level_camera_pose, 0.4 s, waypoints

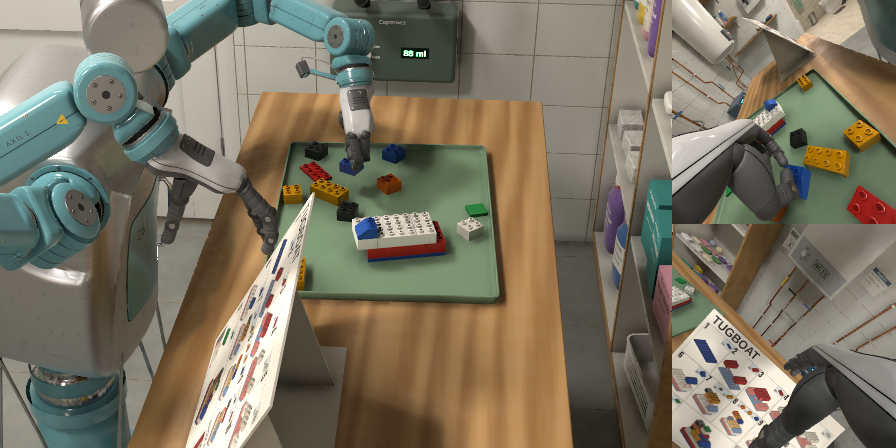R -148 716 1084, 0 100 0, 100 0 -9, 96, tips 15 -12 123, 21 106 124, 4 106 125. L 18 977 1699, -1 100 0, -22 0 98, 0, tips 18 -36 106, 19 -55 108, 6 -45 63. Base. Camera 1036, -1 54 84, 100 1 0
R463679521500600500600500491096t500500500i500500500m500500500 L505744675499600500478500598000t500500500i500500500m500500500 B500500500

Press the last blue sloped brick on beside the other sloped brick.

L505743670499600499449500586000t501494497i501505497m500500501
